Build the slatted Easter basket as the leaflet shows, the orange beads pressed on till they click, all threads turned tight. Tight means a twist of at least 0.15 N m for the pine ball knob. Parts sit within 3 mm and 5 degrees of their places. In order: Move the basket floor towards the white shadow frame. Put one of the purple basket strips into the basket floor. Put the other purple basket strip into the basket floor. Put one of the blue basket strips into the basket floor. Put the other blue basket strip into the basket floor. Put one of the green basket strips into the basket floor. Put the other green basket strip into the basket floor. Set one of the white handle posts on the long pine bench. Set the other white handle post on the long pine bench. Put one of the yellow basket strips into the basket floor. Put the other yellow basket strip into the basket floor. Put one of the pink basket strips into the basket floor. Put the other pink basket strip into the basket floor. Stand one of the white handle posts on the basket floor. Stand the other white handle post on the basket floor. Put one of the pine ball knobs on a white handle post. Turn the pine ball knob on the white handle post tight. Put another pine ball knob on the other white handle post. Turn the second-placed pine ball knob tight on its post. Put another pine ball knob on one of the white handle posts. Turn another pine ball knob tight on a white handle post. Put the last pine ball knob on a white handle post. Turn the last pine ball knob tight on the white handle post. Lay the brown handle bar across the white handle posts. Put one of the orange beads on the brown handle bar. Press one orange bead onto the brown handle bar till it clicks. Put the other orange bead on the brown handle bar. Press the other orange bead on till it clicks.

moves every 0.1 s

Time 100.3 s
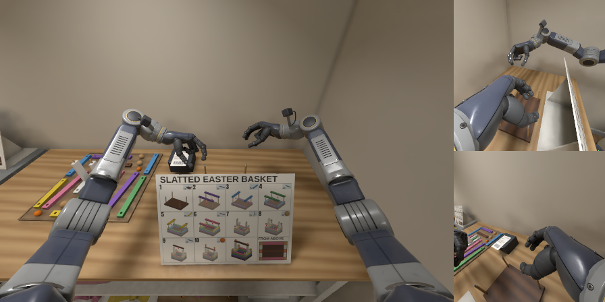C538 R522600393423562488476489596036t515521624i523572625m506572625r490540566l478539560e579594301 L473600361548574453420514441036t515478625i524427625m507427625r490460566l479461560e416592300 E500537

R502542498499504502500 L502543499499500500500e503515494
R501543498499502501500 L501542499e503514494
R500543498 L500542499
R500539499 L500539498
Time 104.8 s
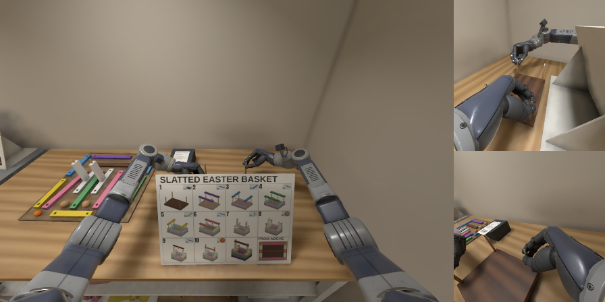C538 R523631393422561489479490597000t515538624i525553626m506552624r490540561l479540555e574606296 L473631361548574452420514441000t515461624i524447625m505447625r491460561l479461554e420604295 E500537

R500494498m499489494r500500497l500500498 L500494499l500500498
Rl500500498 Lr500499497l500499498
Rr500501498l500501498
hold
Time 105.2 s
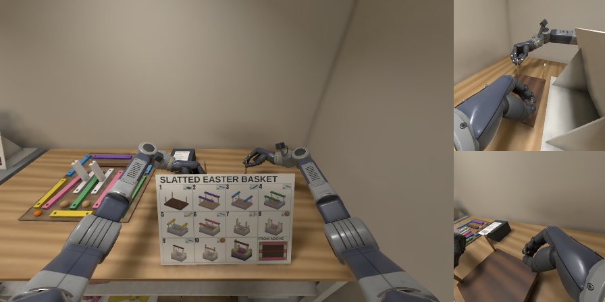C538 R523630393422561489478490597000t515538624i524553626m506552624r490540558l479540552e574606296 L473630361548574452420514441000t516461624i524447625m507447625r490459557l479460552e420603295 E500537

hold
R500494498i496484493r500501499l500501499 L500494498r500499499l500499499
R500489498 L500489498
R500481498 L500482498
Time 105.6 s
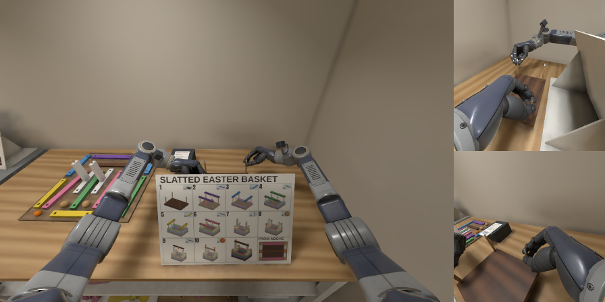C538 R523628393422561489478490597000t515538624i523553626m506552624r490541557l478541551e574605296 L473627361548574452420514441000t516461624i524447625m507447625r490458556l478459551e420603295 E500537

R500475499r499501499 L500475498r499498499l500499500
R500469499 L500469499
R500465498e508487505 L500465499e495486506
R500463498 L500464498e495485506
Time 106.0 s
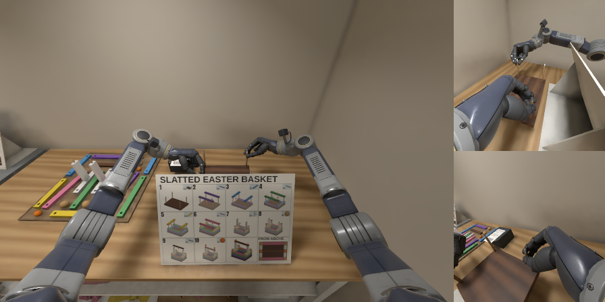C538 R523614393422561489478490597000t515538624i523553626m506552624r490542556l478541551e577602297 L473614361548574452420514441000t516461624i524447625m507447625r489457556l478458551e418599297 E500537

R500463498 L500464498e498485507
R501464498 L501464498e499484508
R501464498 L501464498e500483508
R500463499 L500464498e500482508
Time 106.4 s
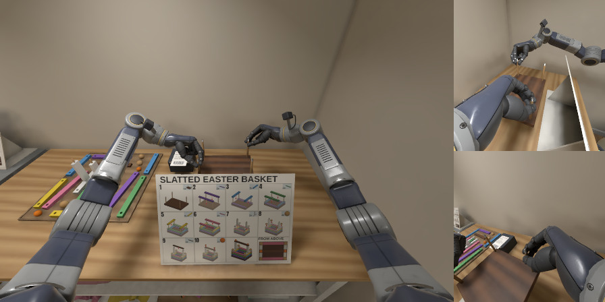C538 R523599393422561489479490597000t515538624i523553626m506552624r490542556l478541551e580596299 L473599361548574452420514441000t516461624i524447625m507447625r489457556l478458551e416593299 E500537

R500464499 L500464498e500481508
R500468498 L500468498e501482507
R500472498 L500473499
R500479498 L500481499
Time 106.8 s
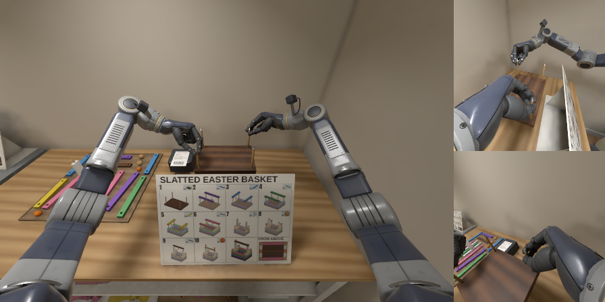C538 R523586393422561489478490597000t515538624i523553626m506552624r490542556l478541551e581589302 L473586361548574452420514441000t516461624i524447625m507447625r489457556l478458551e416586302 E500537

R500487498m500490495r500501499 L500487498
R500494498 L500493498t501474488
hold
hold
R500498498
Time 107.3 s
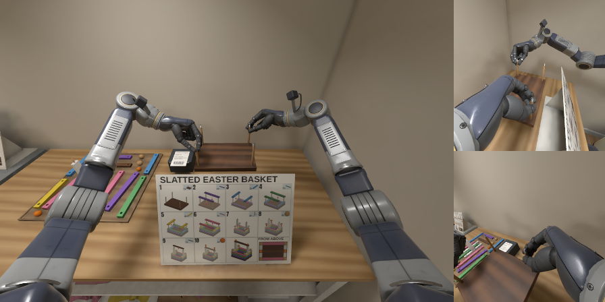C538 R523584393422561489478490597000t515538624i523553626m507553625r490543556l478541551e581588302 L473584361548574452420514441000t516461624i524447625m507447625r489457556l478458551e416584303 E500537

B500502500
B500507500
B500512500
B500517500
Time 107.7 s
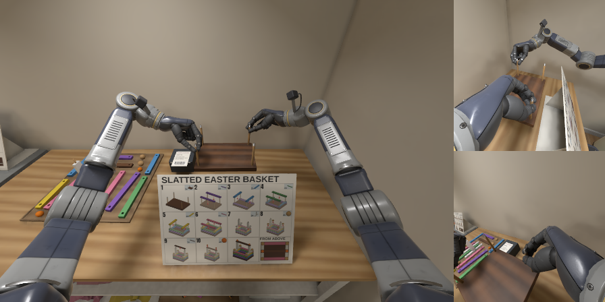C538 R523584393422561489478490597000t515538624i523553626m507553625r490543556l478541551e580588302 L473584361548574452420513441000t516461624i524447625m507447625r489457556l478458551e415584303 E500537

B500522500
B500526500
B500530500
B499535499
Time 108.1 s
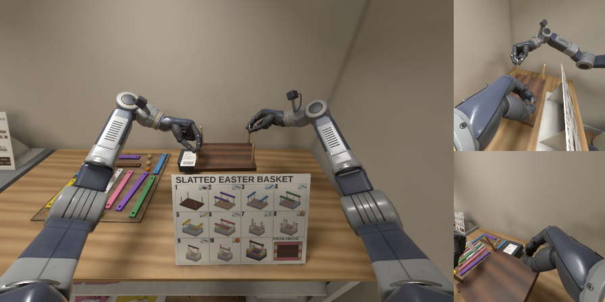C538 R523584393422561489478490597000t515538624i523553626m507553625r490543556l478541551e581588302 L473584361548574452420514441000t516461624i524447625m507447625r489457556l478458551e416584303 E500537

B499539499
B500543500
B500547500
B499550499
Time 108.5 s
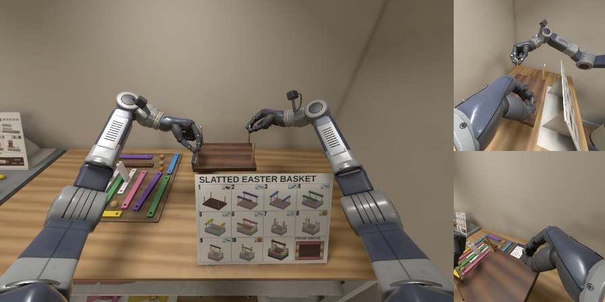C538 R523584393422561489478490597000t515538624i523553626m507553625r490543556l478541551e581588302 L473584361548574452420514441000t516461624i524447625m507447625r489457556l478458551e416584303 E500537

B499554499
B500557500
B500560500
B499562500
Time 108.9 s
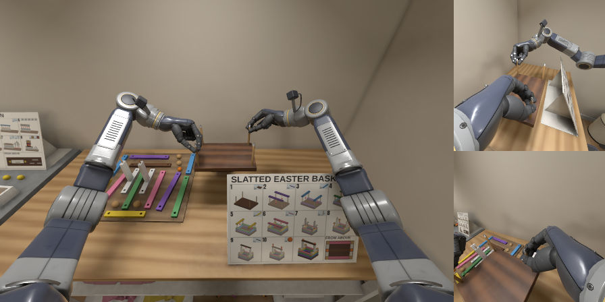C538 R523584393422561489478490597000t515538624i523553626m507553625r490543556l478541551e581588302 L473584361548574452420514441000t516461624i524447625m507447625r489457556l478458551e416584303 E500537

B499565499
B500567499
R499498498 B500569499
B499570500
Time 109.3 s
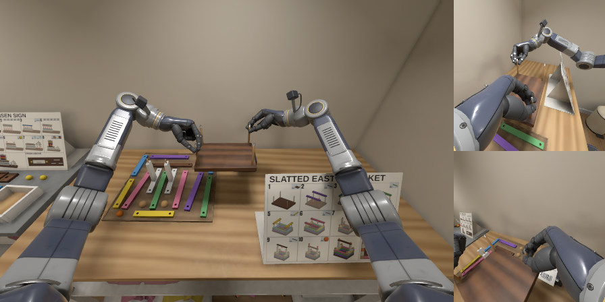C538 R523584393422561489478490597000t515538624i523553626m507553625r490543556l478541551e581588302 L473584361548574452420514441000t516461624i524447625m507447625r489457556l478458551e416584303 E500537

B499571500
B499572499
B499573499
B500573499
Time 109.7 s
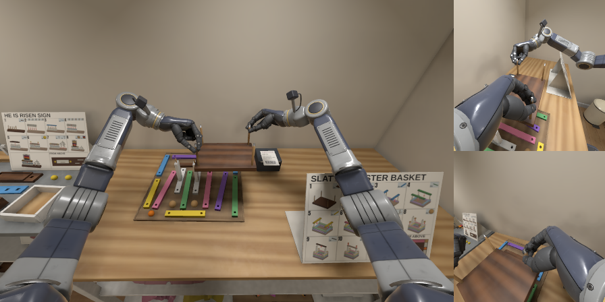C538 R523584393422561489478490597000t515538624i523553626m507553625r490543556l478541551e581588302 L473584361548574452420514441000t516461624i524447625m507447625r489457556l478458551e416584303 E500537

B500572499
Lt500474488 B499572500
B499571500
B500570499
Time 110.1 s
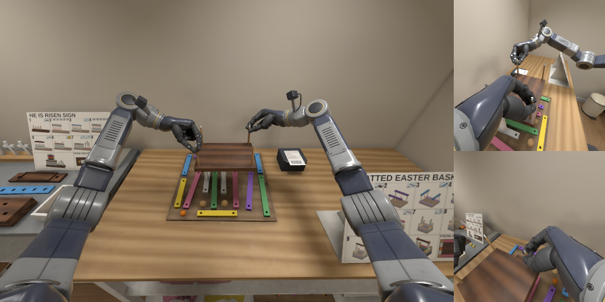C538 R523584393422561489478490597000t515538624i523553626m507553625r490543556l478541551e581588302 L473584361548574452420514441000t516461624i524447625m507447625r489457556l478458551e416584303 E500537

B500568499
B499567499
B499565500
B499562500
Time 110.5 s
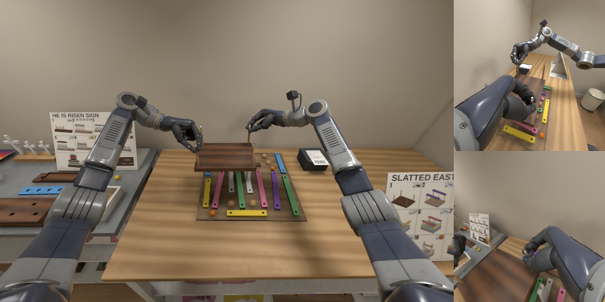C538 R523584393422561489478490597000t515538624i523553626m507553625r490543556l478541551e581588302 L473584361548574452420514441000t516461624i524447625m507447625r489457556l478458551e416584303 E500537

B500559499
B500557499
B499554500
B499550500
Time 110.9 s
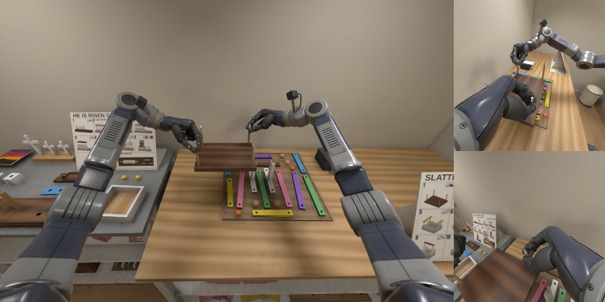C538 R523584393422561489478490597000t515538624i523553626m507553625r490543556l478541551e581588302 L474584361548574452420514441000t515461624i524447625m507447625r489457556l478458551e416584302 E500537

B500546499
B500542499
B500538500
B500534500
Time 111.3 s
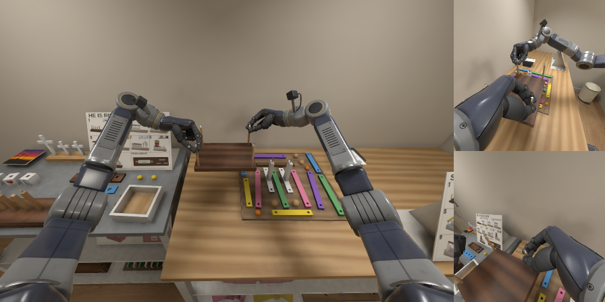C538 R523584393422561489478490597000t515538624i523553626m507553625r490543556l478541551e582588302 L474584361548574452420514441000t515461624i524447625m507447625r489457556l478458551e417584303 E500537

Rt505528487i497485494m498489495 B500530500
B499525500
B499521500
B500516499
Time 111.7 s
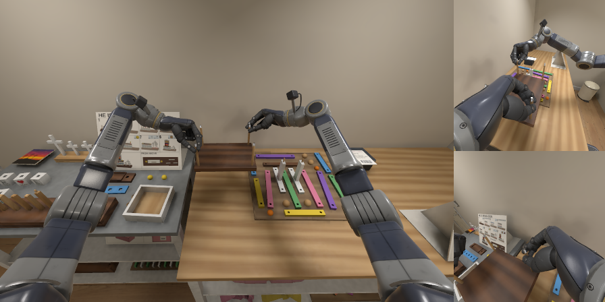C538 R523584393422562489478490597000t516538624i525553626m507552625r490543556l478541551e581588302 L474584361548574452420514441000t516461624i524447625m507447625r489457556l478458551e416584302 E500537

B500511499
B500506500
hold
hold
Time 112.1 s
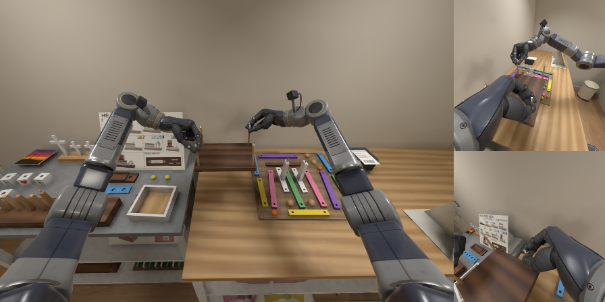C538 R523584393422561489478490597000t516538624i525553626m507552625r490543556l478541551e582588302 L474584361548574452420514441000t515461624i524447625m507447625r489457556l478458551e417584303 E500537

R502501493 L501501493
R501504487 L500504487
R499508480 L500507480
R500510473 L500511473
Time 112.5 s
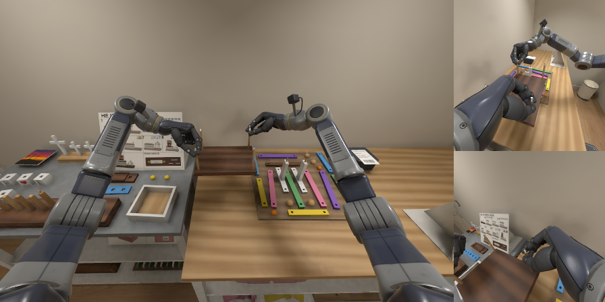C538 R523586388422561489479490597000t516538624i525553626m507552625r490543556l478541551e583592299 L474586356548574452420514441000t515461624i524447625m507447625r489457556l478458551e414590300 E500537

R500514466 L500515466
R501517462 L501517462
R501518461e510528473 L501518461e491529474
R501520462e508527472 L500519462
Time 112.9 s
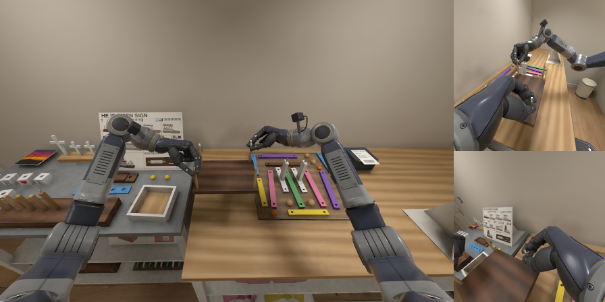C538 R523594373422561490479489597000t516538624i525553626m507552625r490543556l478541551e588606288 L474594341548574453420514441000t515461624i524447625m507447625r489457556l478458551e410604289 E500537

R500522464e504527472 L500522464
R500524466m499491495 L500524467
R501526469 L500526469
R500528471 L500528471
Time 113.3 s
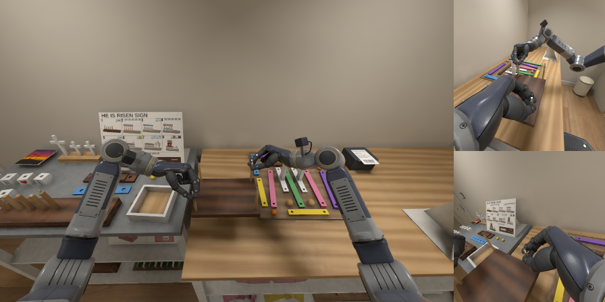C538 R523603360422561490479489597000t516538624i525553626m506552625r490543556l478541551e589618275 L474603328548574453420514441000t515461624i524447625m507447625r489457556l478458551e410616276 E500537

R500528474 L500528474
R500528477 L500528478
R500528484 L500528484
R500527489 L500527489
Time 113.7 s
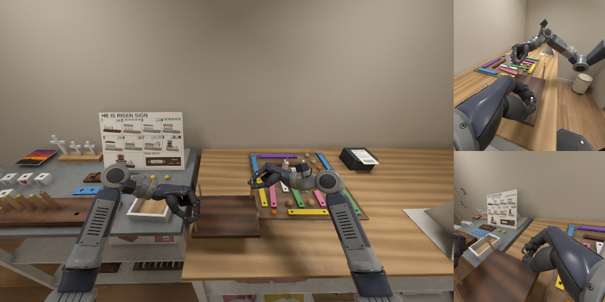C538 R523618350422561490479489597000t516538624i525553626m506552625r490543556l478541551e584627263 L474618317548574452420514441000t515461624i524447625m507447625r489457556l478458551e414626264 E500537

R500526494 L500526494t499474488i497510496
R500525498e495505490 L500525498
R500521499 L500521499
R501517499 L500517499
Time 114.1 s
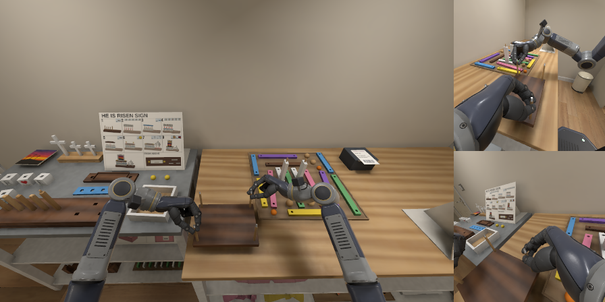C538 R523629348422561489479490597000t516538624i525553626m506552625r490543556l478541551e580631257 L474629316548574452420514441000t515461624i523447625m507447625r489457556l478458551e418630258 E500537

R500512498 L500512499e500501496
R500509499 L500509499
R500506499 L499506499
R500504499 L500505499
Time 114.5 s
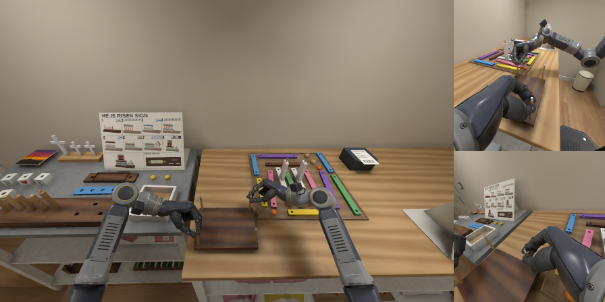C538 R523634348422561489478490597000t516538624i525553626m506552625r490543556l478541551e579632256 L474634316548574452420514441000t515461624i523447625m507447625r489457556l478458551e419631257 E500537

R500502499 L500503499
R500501499 L500501499
hold
hold
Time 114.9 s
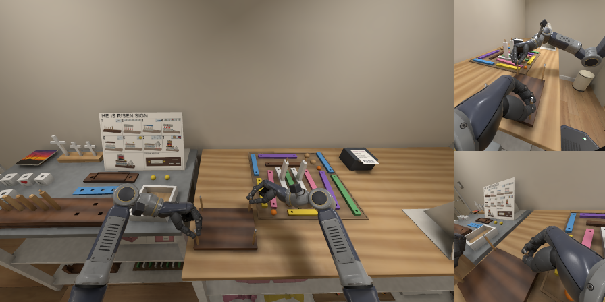C538 R523635349422561489478489597000t516538624i525553626m506552625r490543556l478541551e578632255 L474635316548574452420514441000t515461624i523446625m507447625r489457556l478458551e419631256 E500537

L500499499
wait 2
R500500499t502515495i497492497m499495498 Lt499486495i499505498m499507497
Rt501500500i500499500m500499500 Lt500499500i500501500m500501500
Rt500499500i500502500m500502500 Lt500501500i500498500m500499500
Rt500498500i500503500m500503500 Lt500502500i500497500m500497500
Rt500497499i500505500m500504499 L500500499t500503499i500496499m500496499
Rt500493499i500510499m500508500r500499502l500499502 Lt500507500i500492500m500490500r500501502l500501501
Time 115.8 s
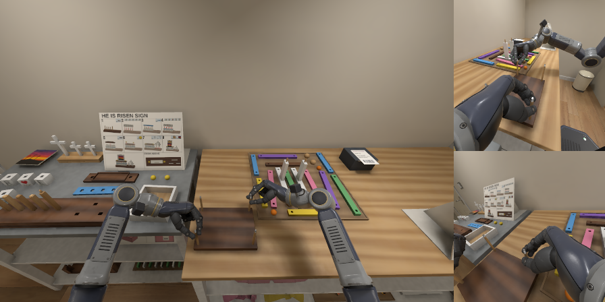C538 R523635349422561489479489597006t516534624i525555627m506555625r490543556l478541551e578632256 L474635316548574452420514441006t515464624i523443625m506444625r489457556l478458551e419631256 E500537

Rt500486500i499516497m500514501r500497503l501497503 Lt500514500i500487500m500485500r501504503l501502505
Rt499490501i499516497m500512501r500498506l501498505 Lt500511500m500488500r500501505l500501503
Rt499495500i499509499m500508500r500499504 Lt500506500r500501503l501502506
Ri500502501 Lr500499505
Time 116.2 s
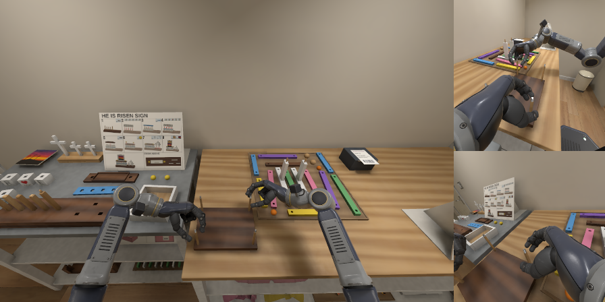C538 R523635349422561489478490597033t515523625i524572625m506569625r490540561l479539556e578632256 L474635316548574452420514441031t515476624i523431625m507430625r490459560l478460555e419631257 E500537

Rm500501500r500500502l500500502
Rr500500502 Lr500499503l500500502
Rr500500502l500500502 Lr500500502
Rr500500502
Rr500500502l501500502
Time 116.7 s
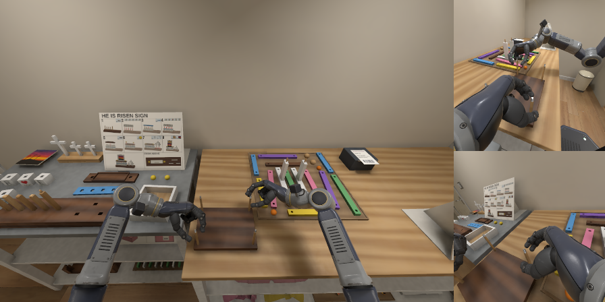C538 R523635349422561489478490597032t515524624i524571626m506570625r490540564l478539558e578632256 L474635316548574452420514441032t515477624i523430625m507430625r490459565l478461559e419631257 E500537

R500499499r500500502 L500499499r500501501
R500496499 L500497499
R500492498 L500493499
R501487499 L500487499
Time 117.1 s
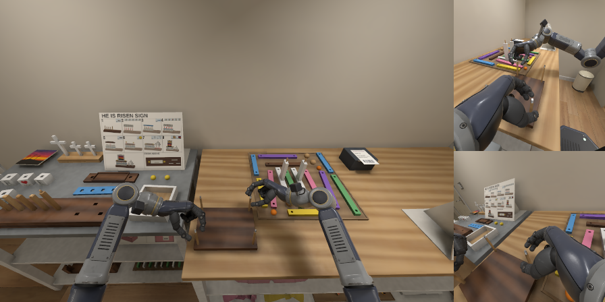C538 R523634348422561489478490597032t515524624i524570626m506570625r490540566l479539560e578632256 L474634316548574452420514441032t515477624i523430625m507430625r490460566l478461559e419631257 E500537

R501480499 L500481498
R506473500500502498500 L495478498500498502500
R516471501500505496500 L488477498501495504500
R528470502500508493500 L477479498502490506500
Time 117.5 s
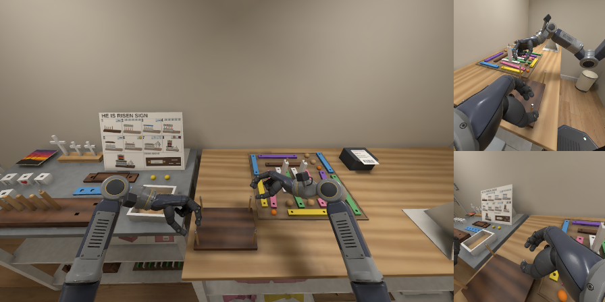C538 R528622349424564493483491598032t515524624i524570626m506570625r490540566l479539560e582629259 L470624316547576456423511437032t515477624i523430625m507430625r490460566l478461559e416629259 E500537

R538470503499511490500e523486508 L466483497502486509500
R545470504499513488500e527482508 L459485496502483512500
R548471505499514488500e526480509 L456485497502482513500e477491488
R549475506499514488500e524479509 L455486497503482513500e471486485
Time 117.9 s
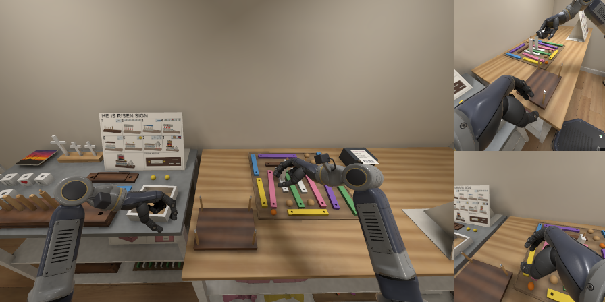C538 R549610352436577507502493600032t515524624i524570626m506570625r490540566l479539560e592622262 L452618316543586471441502419032t515477624i523430625m507430625r490460566l478461559e409627254 E500537

R550482507497514487500e523478508 L455487497503481513500e468482482
R552489507495515487500e522478507 L456487496502481513500e471482483
R553495507494516487500e520479506 L456487496502482513500e472480483
R554498507493516488500e518479506 L456486497502482513500e476480484
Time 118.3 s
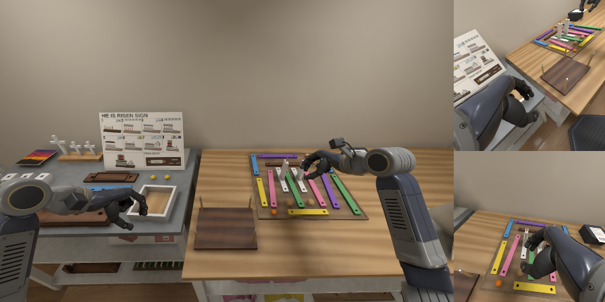C538 R573606356455588513524498597032t515524624i524570626m506570625r490540566l479539560e602613265 L431612315531594485467496406032t515477624i523430625m507430625r490460566l478461559e397619246 E500537

R554499508492516488500e516478507 L456486497503481514500e482483487
R554500508492516487500e514477507 L457487497503481514500e487486490
R554500508493516487500e513477508 L457487497502481513500e488487491
R554500508493516487500e511477508 L457487498502482513500e488487492
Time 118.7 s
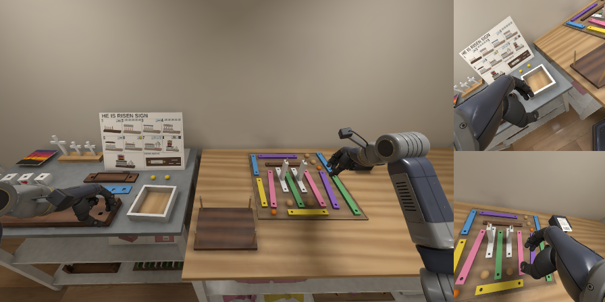C538 R598607360475596510548503588032t515524624i524570626m506570625r490540566l479539560e609603268 L411607315514599495497496400032t515477624i523430625m507430625r490460566l478461559e390613241 E500537

R554500509493516487500e509477510 L459488498503483513500e489488493
R553500509493515487500e507477512 L466490498502486511500e492490494
R550500508493515488500e505478513 L477493498501490507500e494493497
R541500507494513490500e503480512 L486496498501494504500
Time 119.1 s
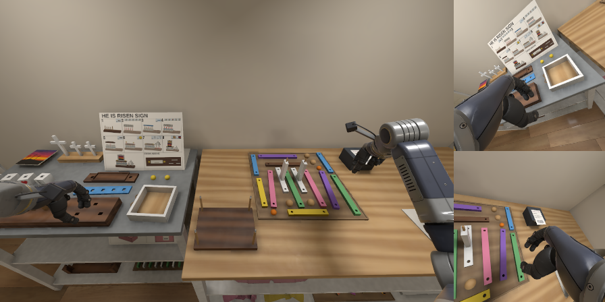C538 R621607364494600503567502574032t515524624i524570626m506570625r490540566l479539560e612593272 L398603314501600500517499401032t515477624i523430625m507430625r490460566l478461559e386608238 E500537

R529500505496509493500
R516500502498505495500 L499499499
R506500500
hold
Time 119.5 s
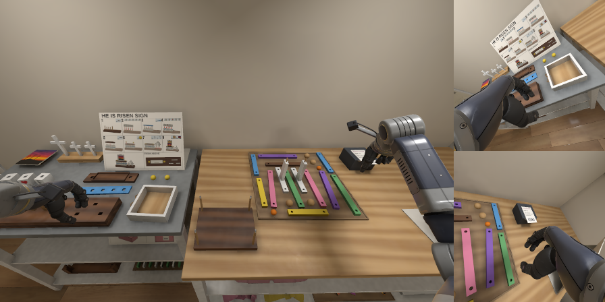C538 R628607365500600500572500570032t515524624i524570626m506570625r490540566l479539560e612589275 L397603314500600500517500402032t515477624i523430625m507430625r490460566l478461559e386608237 E500537

hold
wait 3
R499500500
hold
R499500499
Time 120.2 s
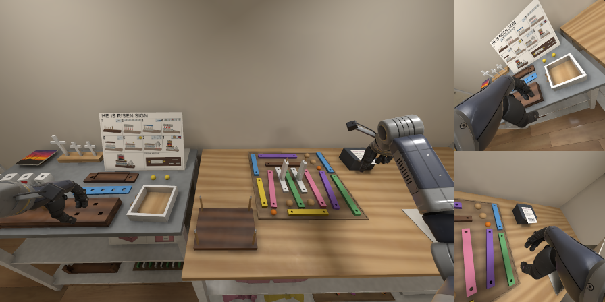C538 R627607365500600500572500570032t515524624i524570626m506570625r490540566l479539560e612589275 L397603314500600500517500402032t515477624i523430625m507430625r490460566l478461559e386608237 E500537

hold
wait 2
B499497506
B496491516
B494483528
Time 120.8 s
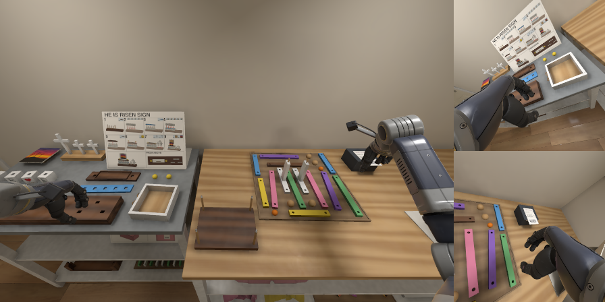C538 R628607365500600500572500570032t515524624i524570626m506570625r490540566l479539560e613589274 L397603314500600500517500401032t515477624i523430625m507430625r490460566l478461559e387608237 E500537

B492476538
B490470548
B489464556
B488460564
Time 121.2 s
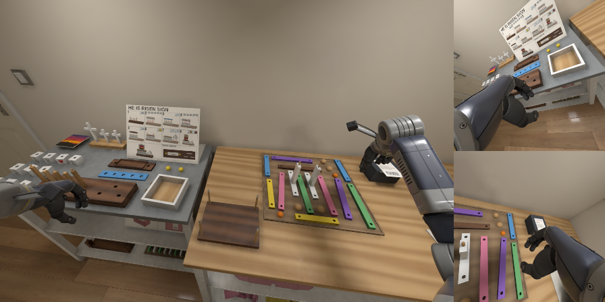C538 R628607365500600500572500570032t515524624i524570626m506570625r490540566l479539560e613589275 L397603314500600500517500401032t515477624i523430625m507430625r490460566l478461559e387608238 E500537

B487457570
B486454574
B486452576
B486452576
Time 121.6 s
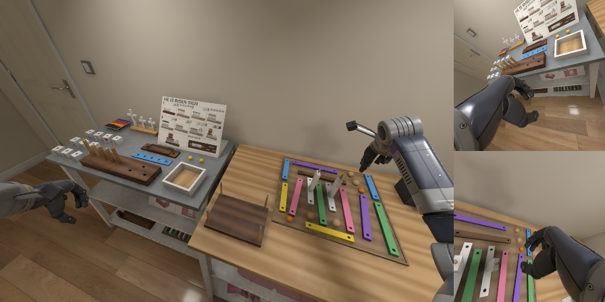C538 R628607365500600500572500570032t515524624i524570626m506570625r490540566l479539560e613589275 L397603315500600500517500401032t515477624i523430625m507430625r490460566l478461559e386608238 E500537

B487453575
B487455573
B487457569
B488461562
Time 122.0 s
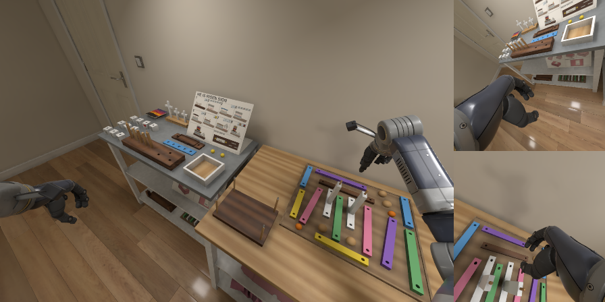C538 R627607365500600500572500570032t515524624i524570626m506570625r490540566l479539560e612589275 L397603315500600500517500402032t515477624i523430625m507430625r490460566l478461559e386608238 E500537

B490466555
B491472546
B492478536
B495485525
